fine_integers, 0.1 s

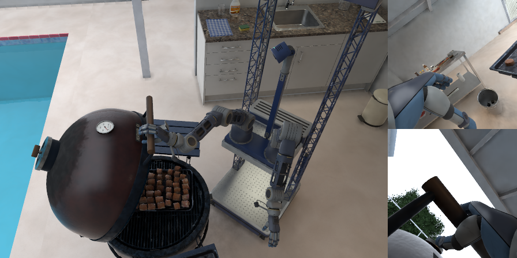R 931 -254 990, 70 -71 -9, 6 -6 100, 49, tips 13 9 104, 18 70 105, 3 70 105, -11 70 102. L 755 360 506, 39 1 -92, -66 -70 -29, 81, tips 12 11 103, 18 -89 104, 4 -89 105, -11 -90 102. Camera 1501 473 2016, -53 -42 -74, -62 79 0
93131,-25366,99008,15660,6414,5874,4851,1273,894,10447,1763,7007,10522,340,7002,10492,-1063,6997,10206,75537,35979,50599,-26970,11321,-5387,8060,1244,1076,10314,1799,-8906,10385,374,-8937,10494,-1080,-8999,10214

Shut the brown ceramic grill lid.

93169,-25388,99001,15659,6417,5869,2944,1273,2194,10447,1763,5807,10522,340,5802,10492,-1063,5797,10206,75537,35993,50588,-26971,11320,-5387,8060,1227,1074,10323,1794,-8912,10381,369,-8957,10492,-1081,-9017,10208
